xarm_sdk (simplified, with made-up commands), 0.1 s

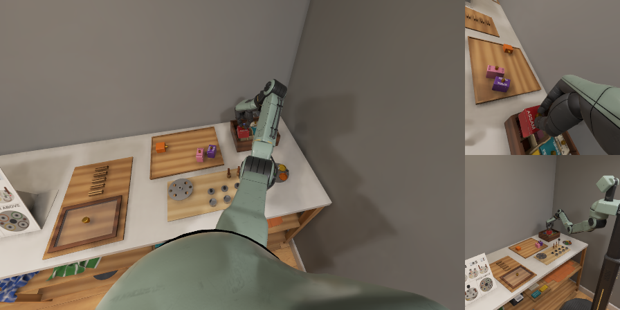R 731 -301 169, 0 1 -100, 85 53 1, 0, tips 19 41 148, 22 67 150, 8 53 80, -13 44 75. Base. Head -19 52. Camera 101 -27 786, 59 -20 -78, -33 -95 0
arm.set_servo_cartesian([731.0, -301.3, 168.6, 179.5, -0.3, 122.2])
arm.set_gripper_position(1)
arm.move_thumb(19.0, 40.5, 148.1)
arm.move_index(21.8, 66.9, 150.1)
arm.move_middle(7.8, 52.7, 79.8)
arm.move_ring(-13.3, 44.2, 75.5)
base.move(0.0, 0.0, 0.0)
head.move(-19.1, 51.5)

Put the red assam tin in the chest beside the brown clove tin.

arm.set_servo_cartesian([729.7, -303.8, 159.4, 179.9, 0.2, 122.4])
arm.set_gripper_position(0)
arm.move_thumb(20.5, 52.9, 144.3)
arm.move_index(23.8, 54.8, 145.9)
arm.move_middle(7.7, 52.7, 79.7)
arm.move_ring(-13.3, 44.2, 75.6)
